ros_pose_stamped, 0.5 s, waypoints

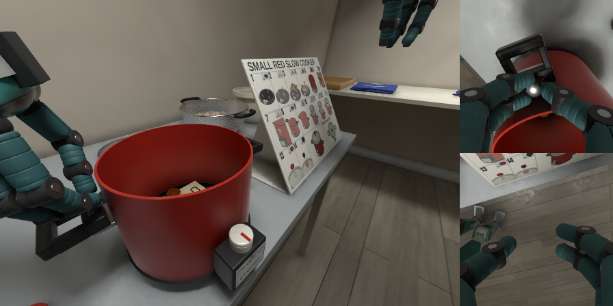R 441 -374 301, -1 0 -100, 31 -95 0, 40, tips 0 -29 146, 12 28 147, -12 28 147. L 375 81 149, 9 -20 -98, 100 5 8, 7, tips 0 13 145, 12 -10 145, -12 -12 146. Base. Head -17 29. Camera 195 -26 273, 84 -25 -48, -29 -96 0
right_pose: {position: {x: 0.4410, y: -0.3740, z: 0.3012}, orientation: {x: 0.988, y: 0.156, z: -0.004, w: 0.001}}
right_gripper: {position: 0.0400}
right_thumb: {thumb_x: 0.0000, thumb_y: -0.0293, thumb_z: 0.1455}
right_index: {index_x: 0.0115, index_y: 0.0279, index_z: 0.1469}
right_middle: {middle_x: -0.0115, middle_y: 0.0277, middle_z: 0.1466}
left_pose: {position: {x: 0.3752, y: 0.0813, z: 0.1487}, orientation: {x: 0.686, y: 0.719, z: -0.042, w: 0.103}}
left_gripper: {position: 0.0067}
left_thumb: {thumb_x: 0.0000, thumb_y: 0.0127, thumb_z: 0.1452}
left_index: {index_x: 0.0115, index_y: -0.0099, index_z: 0.1454}
left_middle: {middle_x: -0.0115, middle_y: -0.0123, middle_z: 0.1463}
base: {forward: 0.0000, left: 0.0000, turn_left: 0.000}
head: {pan: -0.295, tilt: 0.505}

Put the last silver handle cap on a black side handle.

right_thumb: {thumb_x: 0.0000, thumb_y: -0.0290, thumb_z: 0.1454}
right_index: {index_x: 0.0115, index_y: 0.0280, index_z: 0.1468}
right_middle: {middle_x: -0.0115, middle_y: 0.0281, middle_z: 0.1466}
left_pose: {position: {x: 0.3752, y: 0.0813, z: 0.1488}, orientation: {x: 0.687, y: 0.718, z: -0.042, w: 0.103}}
left_gripper: {position: 0.0140}
left_thumb: {thumb_x: 0.0000, thumb_y: 0.0157, thumb_z: 0.1454}
left_index: {index_x: 0.0115, index_y: -0.0140, index_z: 0.1456}
left_middle: {middle_x: -0.0115, middle_y: -0.0151, middle_z: 0.1465}
base: {forward: 0.0000, left: 0.0001, turn_left: 0.000}
head: {pan: -0.293, tilt: 0.505}
